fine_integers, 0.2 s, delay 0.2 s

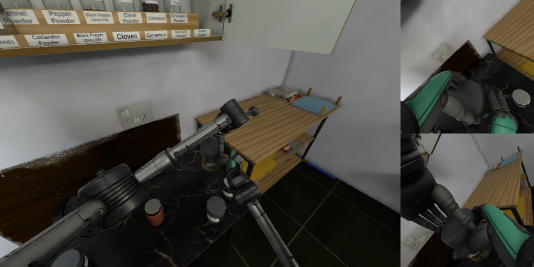R 545 -52 1044, 62 74 -26, 77 -64 1, 85, tips 16 -7 124, 21 92 126, 4 94 126, -13 94 122, -28 88 110. L 548 -51 1076, -1 1 -100, -86 -51 0, 85, tips 14 5 125, 21 -94 125, 4 -95 125, -12 -91 122, -28 -89 109. Base. Head 0 36. Camera 95 -2 1469, 81 0 -59, 0 -100 0
54454,-5152,104356,-19502,-9226,-15039,8489,1617,-692,12444,2092,9212,12557,383,9384,12550,-1281,9369,12165,-2765,8834,10952,54763,-5140,107574,-27255,15577,122,8462,1419,516,12474,2128,-9369,12511,370,-9523,12540,-1230,-9083,12159,-2751,-8935,10898,0,0,0,-10,6198

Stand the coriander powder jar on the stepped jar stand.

54383,-5007,104412,-19532,-9220,-15078,6989,1528,4223,12350,2001,6566,12395,467,7500,12341,-1192,8570,12172,-2668,8836,10952,54687,-5040,107744,-27296,15543,107,6978,1707,-3784,12474,1970,-6251,12218,455,-8076,12430,-1081,-8299,12156,-2751,-8919,10902,-549,1608,1767,-7,6191
